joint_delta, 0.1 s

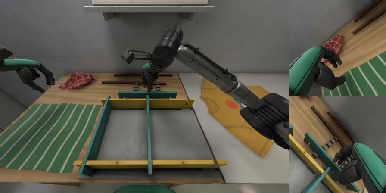R joints 83 28 -58 109 52 -95 49, 529 -13 920, -8 0 -100, 95 29 -7, 23, tips 15 28 125, 24 66 126, 6 67 125, -10 40 66, -21 39 60. L joints 76 94 -50 115 84 -66 23, 501 405 950, 0 0 -100, -100 1 0, 30, tips 15 -24 125, 24 -69 125, 6 -69 126, -10 -40 66, -21 -39 59. Torso joints 158. Base. Head 0 31. Camera 193 0 1199, 70 0 -71, 0 -100 0

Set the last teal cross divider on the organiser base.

R514469487457460469565499t500500500i500500500m500499500r500500500l500500500 L500500500500500500500499t500501500r500500500l500500500 B500500500 E500499
